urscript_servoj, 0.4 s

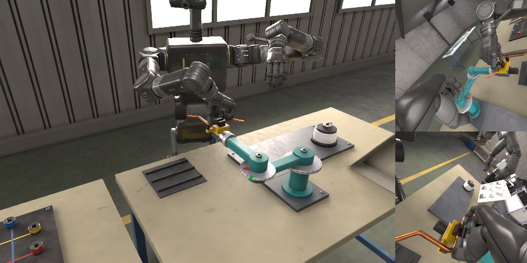R joints 86 2 -52 49 95 -100 -66, 521 34 243, 1 1 -100, -41 91 0, 18, tips 17 24 104, 17 71 105, 7 44 68, -10 40 60, -21 40 55. L joints 113 70 -80 125 80 -71 44, 430 234 348, 25 -7 -97, -93 27 -26, 48, tips 15 -15 124, 21 -78 125, 4 -78 126, -13 -79 122, -27 -81 109. Torso joints 316. Base. Camera 1459 -149 731, -87 9 -48, 11 99 -1
servoj([1.4989, 0.0377, -0.9092, 0.8500, 1.6657, -1.7387, -1.1448]) # right
rq_move(206) # right
set_thumb([0.017, 0.024, 0.104]) # right
set_index([0.017, 0.071, 0.105]) # right
set_middle([0.007, 0.044, 0.068]) # right
set_ring([-0.010, 0.040, 0.060]) # right
set_little([-0.021, 0.040, 0.055]) # right
servoj([1.9751, 1.2266, -1.3906, 2.1876, 1.3911, -1.2424, 0.7599]) # left
rq_move(128) # left
set_thumb([0.015, -0.015, 0.124]) # left
set_index([0.021, -0.078, 0.125]) # left
set_middle([0.004, -0.078, 0.126]) # left
set_ring([-0.013, -0.079, 0.122]) # left
set_little([-0.027, -0.081, 0.109]) # left
set_torso([0.316])
set_base([0.000, 0.000, 0.0000])

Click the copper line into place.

servoj([1.5443, 0.0563, -0.9405, 0.8742, 1.7217, -1.7528, -1.1023]) # right
rq_move(202) # right
set_thumb([0.017, 0.023, 0.104]) # right
set_index([0.017, 0.073, 0.105]) # right
set_middle([0.007, 0.044, 0.070]) # right
set_ring([-0.010, 0.041, 0.060]) # right
servoj([1.9790, 1.2243, -1.3885, 2.1874, 1.3937, -1.2466, 0.7609]) # left
set_thumb([0.015, -0.016, 0.124]) # left
set_torso([0.315])
set_base([0.000, 0.000, 0.0004])
